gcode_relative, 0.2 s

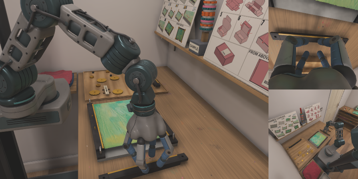R 411 -394 59, 7 -11 -99, 84 -54 12, 47, tips 0 -33 158, 33 0 157, 0 33 158, -33 0 157. Base. Camera 256 -844 520, 21 87 -44, 97 -23 1

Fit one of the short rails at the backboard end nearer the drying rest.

G91 G1 X-1.6 Y-9.4 Z2.3 A4.0 B2.3 C-5.3 S46.8
